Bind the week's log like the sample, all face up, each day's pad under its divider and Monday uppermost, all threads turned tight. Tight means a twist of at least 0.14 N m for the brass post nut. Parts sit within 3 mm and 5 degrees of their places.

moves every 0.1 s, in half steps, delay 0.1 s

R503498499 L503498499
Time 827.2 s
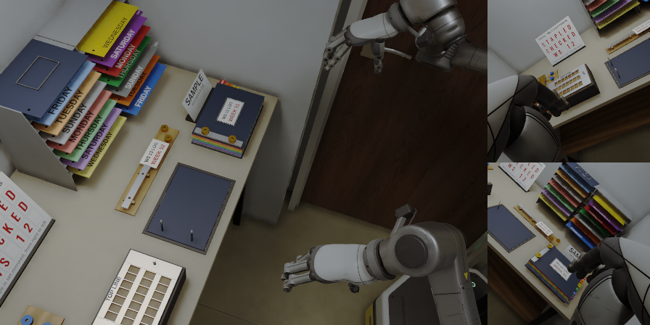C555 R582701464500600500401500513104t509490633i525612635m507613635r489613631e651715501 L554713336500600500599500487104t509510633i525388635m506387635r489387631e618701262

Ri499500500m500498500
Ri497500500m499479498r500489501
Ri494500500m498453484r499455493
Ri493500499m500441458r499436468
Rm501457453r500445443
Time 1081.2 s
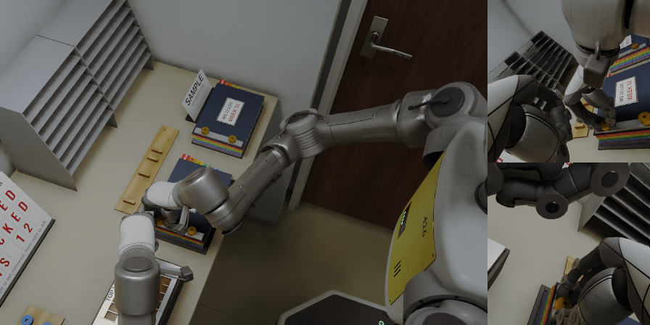C555 R471765391500600500415500552011t516537633i526564635m506564635r488546560e557736436 L467742366495596526520527406000t525431593i524442610m506457569r489459563e493661254

R502496501t500521492m500492496 Lt499502508
Rt500520492 Lt498505510
Rt500521492 Lt499501509
Rt500518494i498491497m500493497 Lt499501509
R502496501500496500500t500508498i499496499m500497499 Lt499504509
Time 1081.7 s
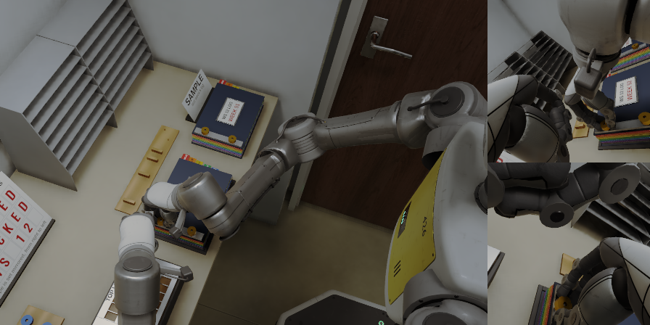C555 R471765391500600500416500554012t516536633i526565635m506564635r488546560e557736436 L467742366495596526520527406000t525431593i524442610m506457569r489459563e493661254

R502494501500488500500t500499500i500501500m500501500 Lt498505510
R500494500500452500500e507478551
R502494501500410500500i500501500m500501500 Lt499501509
R504494502498384499500t500500499i500501500 Lt499501508
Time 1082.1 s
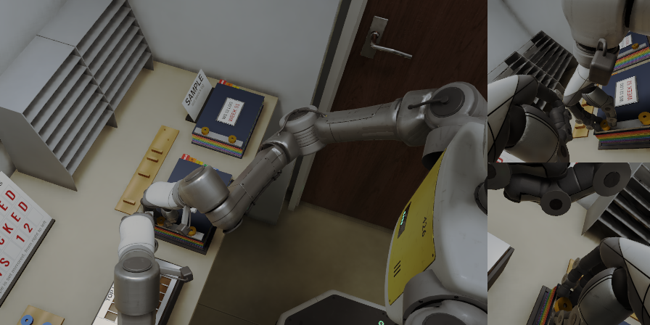C555 R471765391500600501405500533016t516534634i526566635m506566635r488546560e558734440 L467742366495596526520527406000t525432593i524443609m506457569r489459563e493661254

R505496504498378499500t500499499i500503500m500501499 Lt499502508
R503496503498380499500t500498500m500502500 Lt499502510
R502496501496382498500m500502499 Lt499503509
R502496501496386498500t500499500m500502500 Lt498504511
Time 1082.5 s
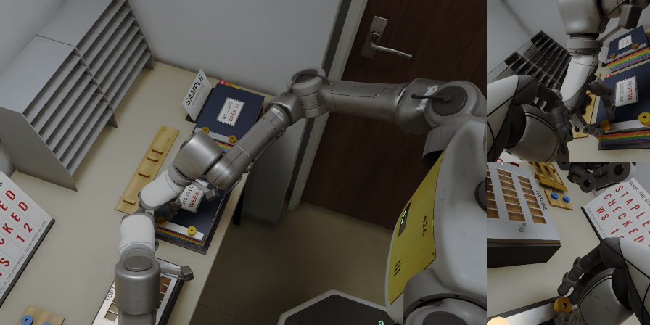C555 R471765391501600502421502439020t516532633i526569635m506568635r488546560e558715462 L467742366495596526520527406000t525432594i524442610m506457569r489459563e493661254

R500496504496392498500r500499501 Lt499501507
R500496504496392498500t500499500m500502500r500498505
R500494500496388498500t500499501i500501501m500501501r500499507
R502494496498384499500r501499506 Lt499501507
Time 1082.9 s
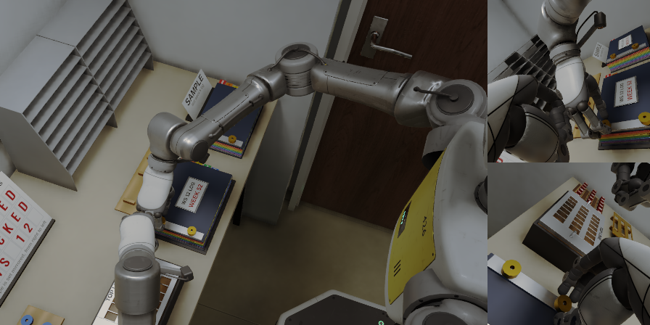C555 R471765392500600502477502403021t516532633i526569635m506570635r489545563e550703461 L467742366495596526520527406000t525432593i524442610m506457569r489459563e493661254

R503496497499380497500r501499505
R503498497499380497500r501499504
R504500495499386497500r500499503
R506500496502408496500m500501500
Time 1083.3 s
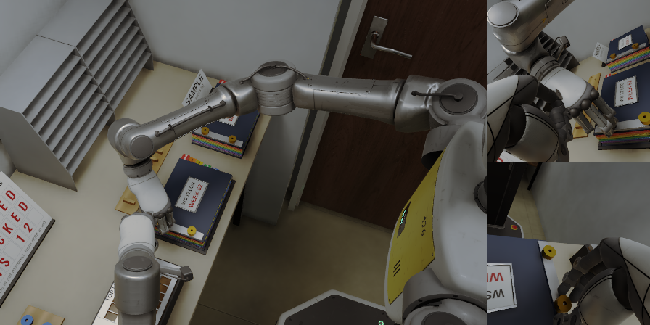C555 R470765391499600499558500419023t515531634i526570636m506570635r490544569e535698441 L467742366495596526520527406000t525432593i524442610m506457569r489459563e493661254

R507500499503450497500r500500501
Rr500500501
R507498505
hold
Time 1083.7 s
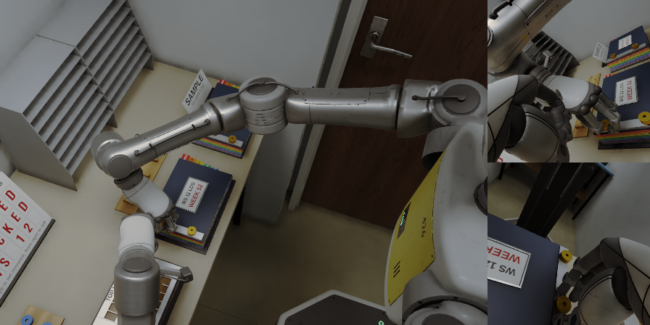C555 R470765391500600500581500441023t515531634i526570636m506571636r489543571e528695426 L467742366495596526520527406000t525432593i524442610m506457569r489459563e493661254

hold
Rt500501500i500497500m500499500 Lt499502508
Rt501504500i500494500m500495500
Rt501505500 Lt498505511
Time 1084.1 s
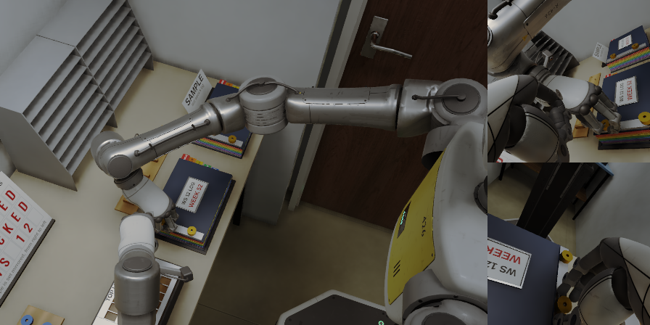C555 R470765391500600500581500441022t515531634i526569636m506570635r489543571e528695426 L467742366495596526520527406000t525432593i524442610m506457569r489459563e493661254

Rm500495500 Lt499501510
Rt500502499i499496498m500499499 Lt499502510
Rt501510497i498492497m500496498r500500498 Lt499504509
Rt502518494i498488496m500492496r500500497 Lt499502507
R504498502500520500500t502523492i498486496m500490496r500500497
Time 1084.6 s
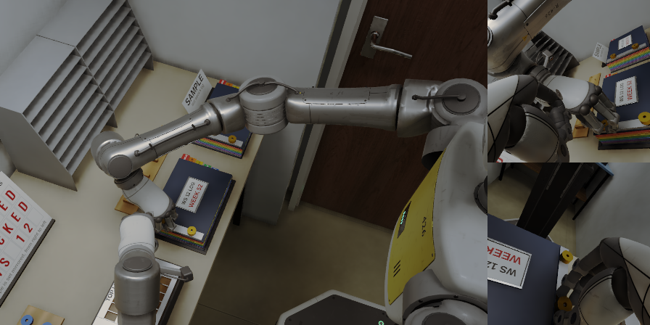C555 R470765391500600500581500441014t516535634i526566636m506565635r489543570e528695426 L467742366495596526520527406000t525431594i524442610m506457569r489459563e493661254

R504498500499548502500t502520493i498487496m500492497r500500497e517508553 Lt499502508
R506498502499580502500t502520493r500500497 Lt498505510
R506498502499604502500t502521492r500500497 Lt499501509
R504498502499616502500t502521492m499493496r500500497e569526615 Lt499501509
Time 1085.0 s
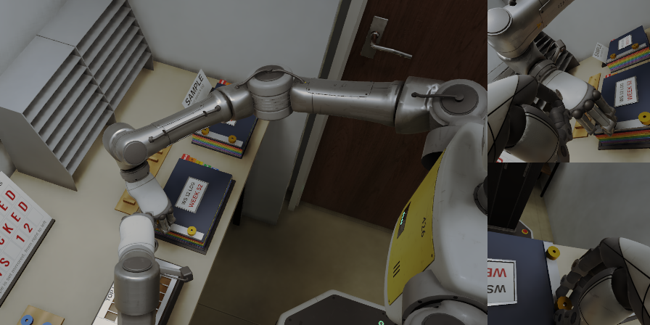C555 R470765391500600501550501413012t516536634i527564636m507564635r489543566e533697437 L467742366495596526520527406000t525432593i524442610m506457569r489459563e493661254

R504498502497620501500t501519493i497489496m499493497r500501497 Lt499504509
R506498502497616503500t501518494m500494497r500501497 Lt498505510
R504498500497612503500t501517494e570544561
R505498498497610503500t501517494r500501498e565570531 Lt499501509
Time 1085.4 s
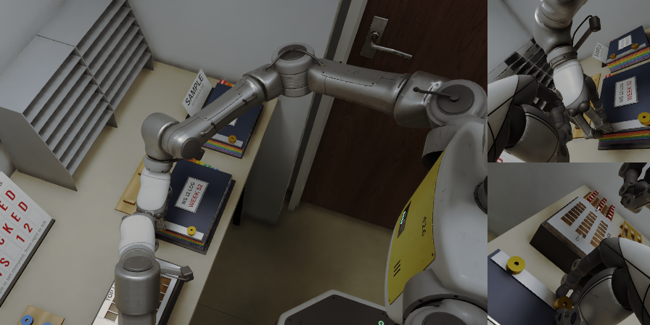C555 R471766392501600502459502409012t516536634i526565636m507565634r489544562e551704462 L467742366495596526520527406000t525432594i524443610m506457569r489459563e493661253

R505498498498608504500t501516494 Lt499501508
R505498498498612504500t501517494r500501499 Lt499502508
R503498497499616502500t501517494r499502499 Lt498505510
R503498497501620503500t501518494m499493497 Lt499501507
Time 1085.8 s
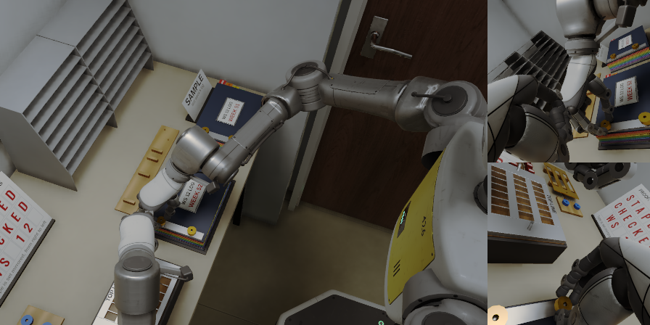C555 R471766391501600500410501457012t516536634i526565636m507565634r489545561e559717462 L467742366495596526520527406000t525432593i524442610m506457569r489459563e493661253

R502498496503622503500t501519493
R502498496503612503500t501519493
R503496497502592501500t501519493i497488495e470526416 Lt499501510
R503496499502562501500t501519493
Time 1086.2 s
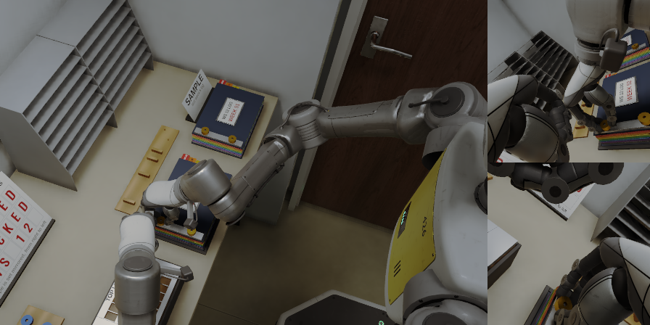C555 R471766391500600499407500536012t516536633i526565636m506564634r488547560e559733444 L467742366495596526520527406000t525432593i524442610m506457569r489459563e493661254

R502496501503530499500t501519493
R503496499t501521493i498487496m500492497
R503496499502502501500t502523491i497486495 Lt499502509
Rt502523491
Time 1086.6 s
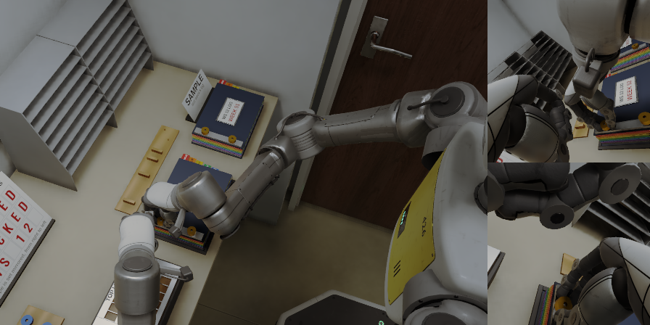C555 R471766391500600500416500554012t516536634i526564636m506564635r488547560e556734437 L467742366495596526520527406000t525431594i524442610m506457569r489459563e493661254

Rt501522492i497487495
R502496501500498500500t501512496i499493497m500495498
R502494501500492500500t500501500i500499500m500499500 Lt499502506
R502494501500468500500t500499500i500501500m500501500 Lt499502507
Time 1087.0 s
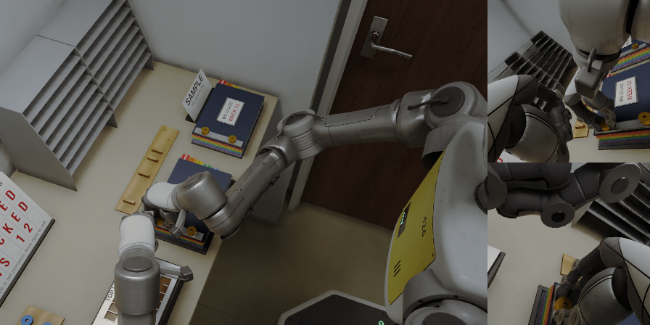C555 R471765391500600500414500552013t516536634i527565635m506565635r488547560e556734438 L467742366495596526520527406000t525431594i524442610m506457569r489459563e493661254

R502492501500426500500i500501500e513468573
R502494501500394500500t500500499i500501500m500501500e519448601 Lt499502508
R504496502498380499500t500500499i500502500m500501499 Lt498505510
R505496504498378499500t500497500i500504500m500503499 Lt498505511
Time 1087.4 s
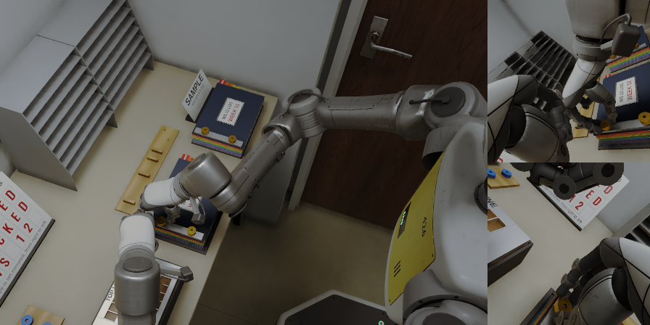C555 R471765391500600502401501487017t516534633i527566636m506567635r488547560e559725455 L467742366495596526520527406000t525432593i524442610m506457569r489459563e493661254

R503496503498382499500i500503500m500503499 Lt499501510
R501498503496386498500
R500496504496390498500t500500501i500501500 Lt499501509
R498494506496394498500i500502500m500500501r500498505 Lt498504509
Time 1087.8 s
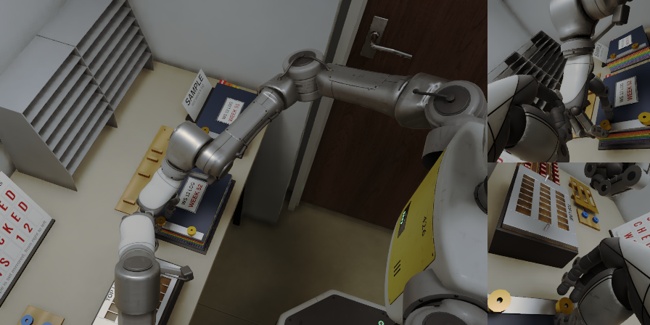C555 R471765391500600502436502423022t515531634i527569636m506570634r488547560e556710464 L467742366495596526520527406000t525431594i524442610m506457569r489459563e493661254

R499494502498390499500t500500501i499501500m500500501r500499505
R502494496498384499500t500499500i499501500r501499506 Lt499503510
R502494494497382497500r501499506 Lt499501507
R503496497499380497500m500501500
